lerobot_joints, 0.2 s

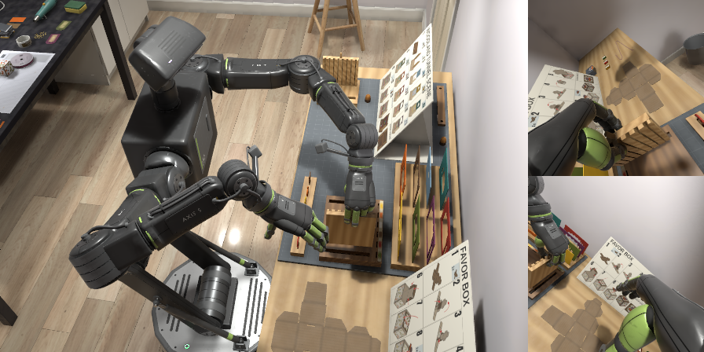R joints 16 114 13 122 104 -70 37, 374 -345 383, 0 0 -100, 100 0 0, 96, tips 15 -12 123, 21 106 124, 4 106 125, -13 107 122, -28 104 102. L joints 91 4 -91 65 112 -58 -35, 503 -130 186, 0 1 -100, 1 100 1, 13, tips 15 -32 125, 24 -60 125, 6 -61 125, -10 -43 55, -22 -42 50. Torso joints 464. Base. Camera 448 -1024 1332, -13 66 -74, 99 11 -7
{"right_j1.pos": 15.7, "right_j2.pos": 113.9, "right_j3.pos": 13.0, "right_j4.pos": 122.3, "right_j5.pos": 104.2, "right_j6.pos": -70.2, "right_j7.pos": 36.9, "right_grip.pos": 100, "right_thumb_x.pos": 14.9, "right_thumb_y.pos": -12.0, "right_thumb_z.pos": 123.1, "right_index_x.pos": 21.1, "right_index_y.pos": 105.6, "right_index_z.pos": 124.2, "right_middle_x.pos": 3.9, "right_middle_y.pos": 106.3, "right_middle_z.pos": 125.3, "right_ring_x.pos": -12.5, "right_ring_y.pos": 106.7, "right_ring_z.pos": 121.6, "right_little_x.pos": -28.2, "right_little_y.pos": 104.4, "right_little_z.pos": 102.2, "left_j1.pos": 91.1, "left_j2.pos": 4.0, "left_j3.pos": -91.4, "left_j4.pos": 65.1, "left_j5.pos": 111.7, "left_j6.pos": -58.2, "left_j7.pos": -35.4, "left_grip.pos": 14, "left_thumb_x.pos": 14.6, "left_thumb_y.pos": -32.4, "left_thumb_z.pos": 124.7, "left_index_x.pos": 23.8, "left_index_y.pos": -60.4, "left_index_z.pos": 125.5, "left_middle_x.pos": 5.9, "left_middle_y.pos": -61.3, "left_middle_z.pos": 125.1, "left_ring_x.pos": -10.0, "left_ring_y.pos": -43.1, "left_ring_z.pos": 55.4, "left_little_x.pos": -21.9, "left_little_y.pos": -41.9, "left_little_z.pos": 50.5, "t1.pos": 464.0, "forward.pos": 0.0, "left.pos": 0.0, "turn_left.pos": 0.0}

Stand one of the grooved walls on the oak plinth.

{"right_j1.pos": 15.5, "right_j2.pos": 114.1, "right_j3.pos": 13.3, "right_j4.pos": 122.4, "right_j5.pos": 104.4, "right_j6.pos": -70.1, "right_j7.pos": 37.1, "right_grip.pos": 100, "right_thumb_x.pos": 14.9, "right_thumb_y.pos": -12.0, "right_thumb_z.pos": 123.1, "right_index_x.pos": 21.1, "right_index_y.pos": 105.6, "right_index_z.pos": 124.3, "right_middle_x.pos": 3.9, "right_middle_y.pos": 106.3, "right_middle_z.pos": 125.3, "right_ring_x.pos": -12.6, "right_ring_y.pos": 106.7, "right_ring_z.pos": 121.6, "right_little_x.pos": -28.2, "right_little_y.pos": 104.3, "right_little_z.pos": 102.2, "left_j1.pos": 88.9, "left_j2.pos": 1.9, "left_j3.pos": -90.8, "left_j4.pos": 61.8, "left_j5.pos": 111.8, "left_j6.pos": -58.8, "left_j7.pos": -40.2, "left_grip.pos": 0, "left_thumb_x.pos": 16.3, "left_thumb_y.pos": -45.6, "left_thumb_z.pos": 120.9, "left_index_x.pos": 22.8, "left_index_y.pos": -53.2, "left_index_z.pos": 123.3, "left_middle_x.pos": 5.6, "left_middle_y.pos": -56.7, "left_middle_z.pos": 123.4, "left_ring_x.pos": -10.1, "left_ring_y.pos": -43.4, "left_ring_z.pos": 55.3, "left_little_x.pos": -21.1, "left_little_y.pos": -41.0, "left_little_z.pos": 50.9, "t1.pos": 464.0, "forward.pos": 0.0, "left.pos": 0.1, "turn_left.pos": 0.0}
